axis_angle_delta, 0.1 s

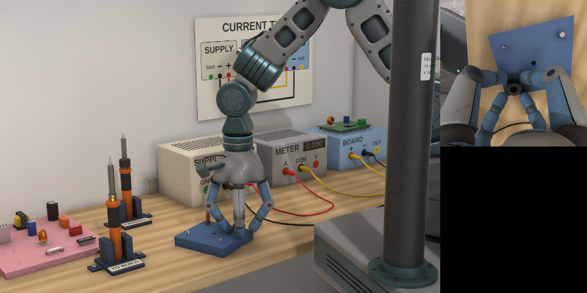R 401 234 38, 0 0 -100, 95 -31 0, 36, tips 0 -27 157, 27 0 157, 0 28 157, -28 0 158. Base. Camera -683 594 477, 93 -28 -23, -29 -96 -2

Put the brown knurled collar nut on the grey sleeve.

position: 0.0 0.0 0.0; gripper: 2.9; thumb: 0.0 0.4 0.0; index: -0.4 0.0 0.0; middle: 0.0 -0.5 0.0; ring: 0.5 0.0 0.0
base: 0.0 0.0 0.0
